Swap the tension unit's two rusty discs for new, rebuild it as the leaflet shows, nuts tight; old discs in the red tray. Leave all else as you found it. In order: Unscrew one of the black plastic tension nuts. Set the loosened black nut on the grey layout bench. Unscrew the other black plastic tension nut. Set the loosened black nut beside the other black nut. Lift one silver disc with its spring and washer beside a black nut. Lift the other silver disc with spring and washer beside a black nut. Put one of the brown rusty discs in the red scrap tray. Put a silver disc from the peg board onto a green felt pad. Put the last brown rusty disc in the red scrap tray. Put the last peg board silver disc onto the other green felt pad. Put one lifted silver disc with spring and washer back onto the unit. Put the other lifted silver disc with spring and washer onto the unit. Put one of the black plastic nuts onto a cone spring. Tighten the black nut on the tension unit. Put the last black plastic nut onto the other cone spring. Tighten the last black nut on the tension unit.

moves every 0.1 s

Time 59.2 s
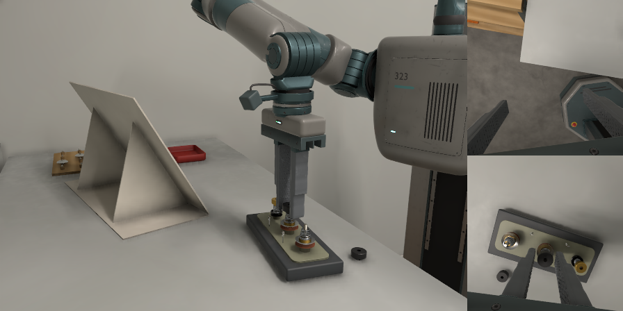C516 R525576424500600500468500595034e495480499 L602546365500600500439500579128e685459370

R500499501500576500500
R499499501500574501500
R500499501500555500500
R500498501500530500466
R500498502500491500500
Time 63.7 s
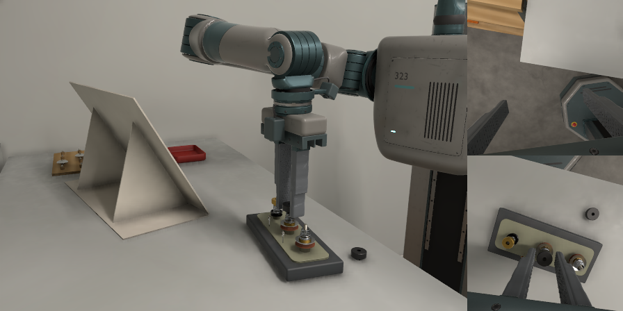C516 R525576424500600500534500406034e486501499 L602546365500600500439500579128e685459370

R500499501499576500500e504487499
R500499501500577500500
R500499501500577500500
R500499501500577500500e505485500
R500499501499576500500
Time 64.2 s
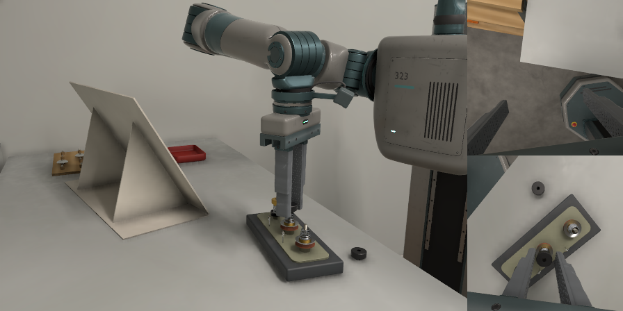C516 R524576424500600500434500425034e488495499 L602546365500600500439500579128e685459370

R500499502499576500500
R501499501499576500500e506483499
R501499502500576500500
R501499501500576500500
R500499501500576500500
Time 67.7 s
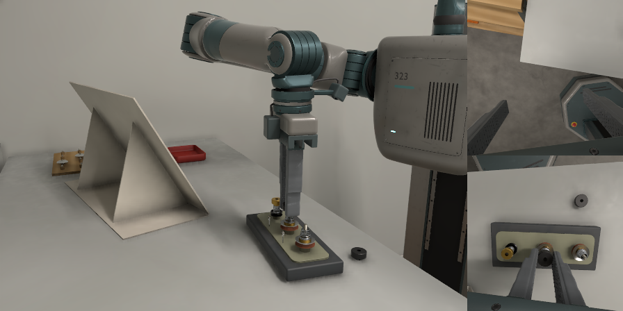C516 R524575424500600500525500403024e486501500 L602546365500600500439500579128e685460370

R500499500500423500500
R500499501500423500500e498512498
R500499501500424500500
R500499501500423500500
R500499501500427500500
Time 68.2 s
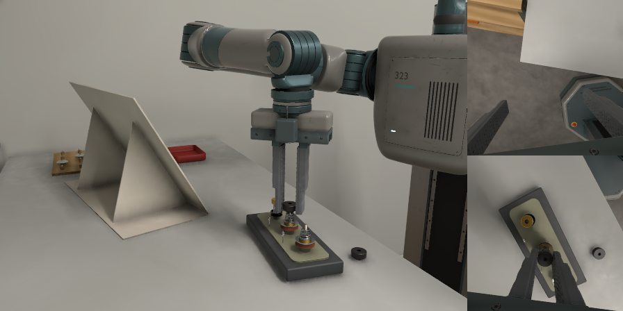C516 R525575424500600500597500474024e485506500 L602546365500600500439500579128e685459369

R500499501500447500500
R500499501500470500500
hold
hold
hold
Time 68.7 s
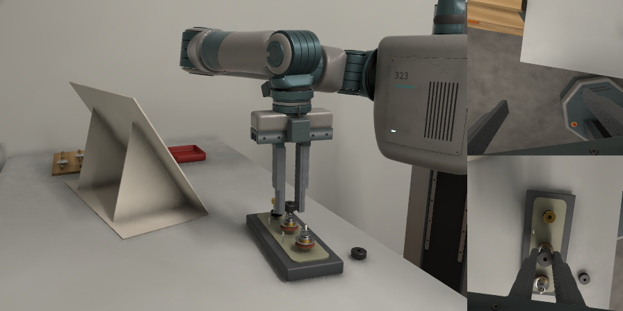C516 R524575424500600500598500521024e484508499 L602546365500600500439500579128e685459369

hold
R500498501
R500497501
R500495501
R500494501
R500494501
hold
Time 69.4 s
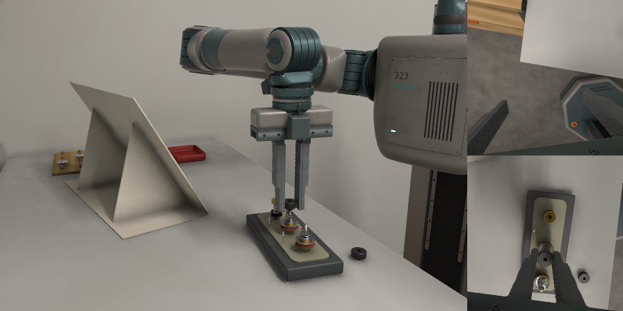C516 R524574424500600500598500521024e485507499 L602546365500600500439500579128e685459369

hold
hold
hold
R500497501
R501494502
R506490503
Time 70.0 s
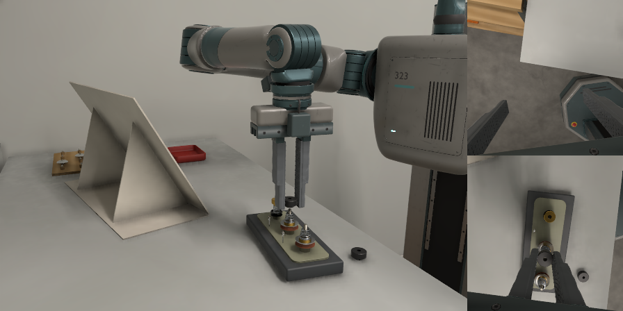C516 R525573424500600500598500521024e485507499 L602546365500600500439500579128e685459369

R513488505e504489497
R525490507500500501500
R536494510
R546504513
R549514514
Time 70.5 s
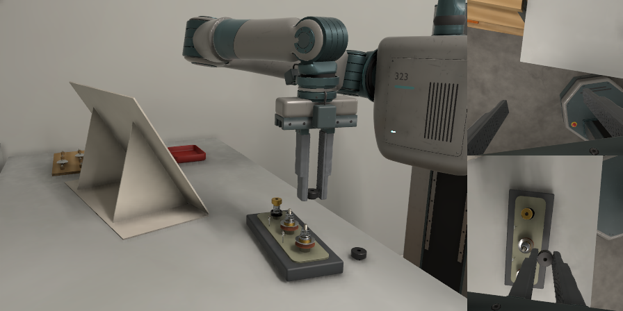C516 R536571427499600500598501521024e487503497 L602546365500600500439500579128e685460370

R545529513
R537539511500500499500
R525543508
R515541505e501524491
R507534503
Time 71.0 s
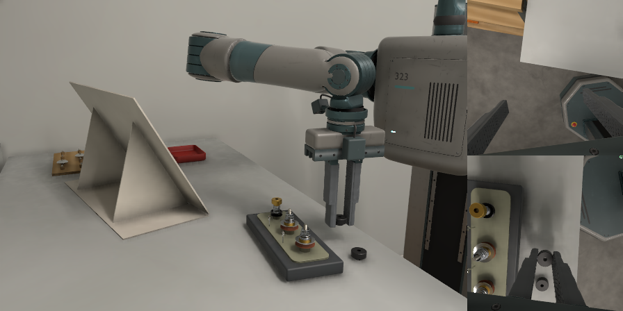C516 R548586430500600500598500521024e489511490 L602546365500600500439500579128e685460370

R503527502
R501519502
R500513501
hold
R500503501
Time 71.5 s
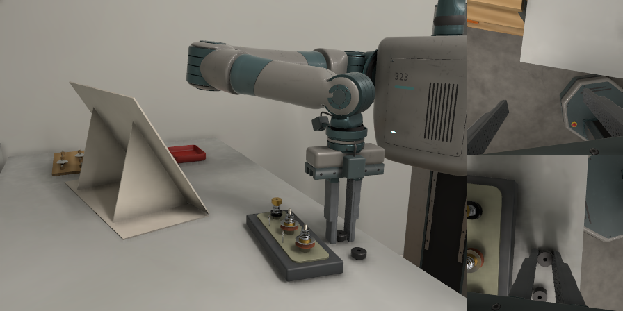C516 R549593430500600500598500521024e489515489 L602546365500600500439500579128e685460370

hold
hold
R500501501500500500515
R500501501500500500512
hold
hold
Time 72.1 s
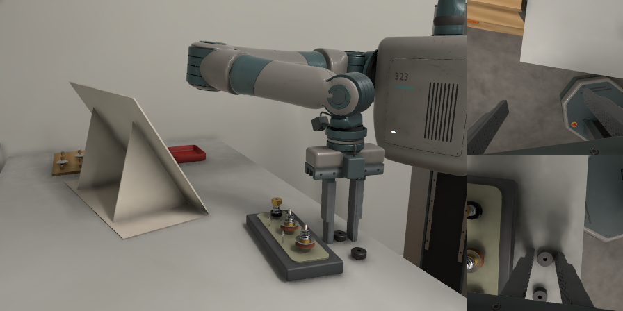C516 R549593430500600500598500521036e489515489 L602546365500600500439500579128e685460370

R500495501
R500486501
R498473499500502500505
R496463497500504500500
R490458490500507500500
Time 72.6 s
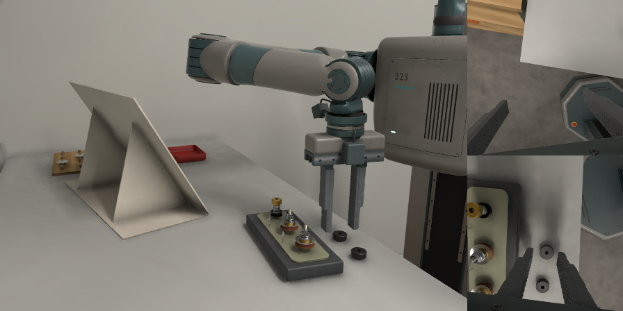C516 R548585429500600500598500518041e489512490 L602546365500600500439500579128e685460370

R482457481500508500500
R473460470500509500500
R467466463500509500500
R465473461499510501500e508487491
R465482462499510501500e509492488
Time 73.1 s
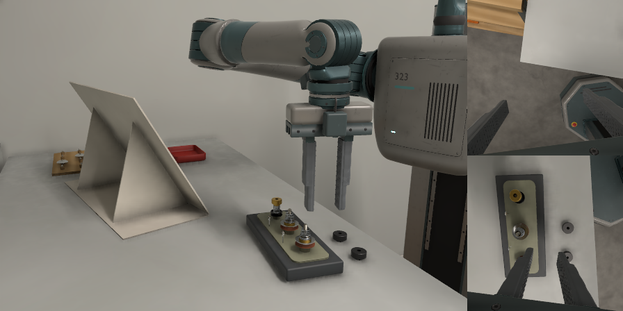C516 R537571417500600500600500506041e491504489 L602546365500600500439500579128e685460370

R469491467499510501500e508496488
R476499475499509501500
R484503484499508501500
R492503492
hold
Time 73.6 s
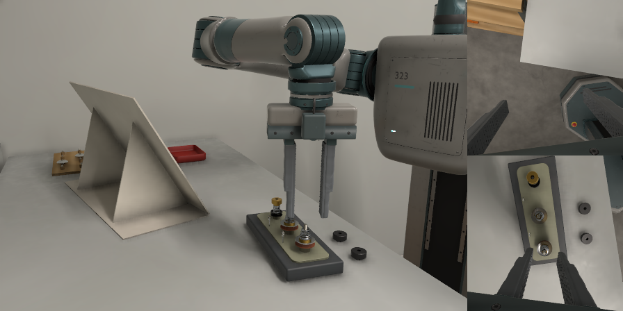C516 R529570408500600500600500495041e493503485 L602546365500600500439500579128e684459369

R499500500
R500500501500500500500
hold
hold
R500507502
R500516503
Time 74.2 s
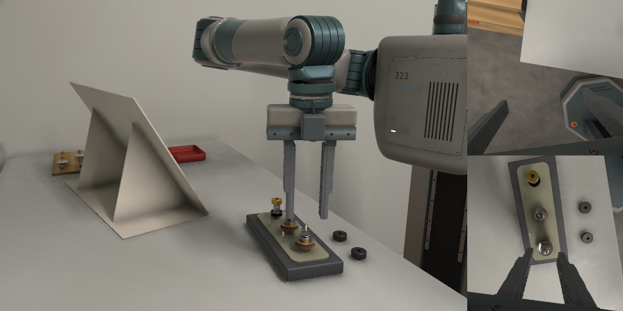C516 R529571408500600500600500495041e493504485 L602546365500600500439500579128e685459370

R500526503
R500530502
R500526501
R501518501
hold
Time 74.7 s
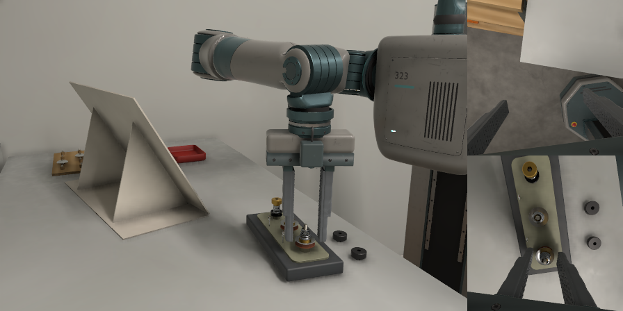C516 R529581408500600500600500495041e492510485 L602546365500600500439500579128e685459370

hold
hold
R500499501500500500460
R500498501
hold
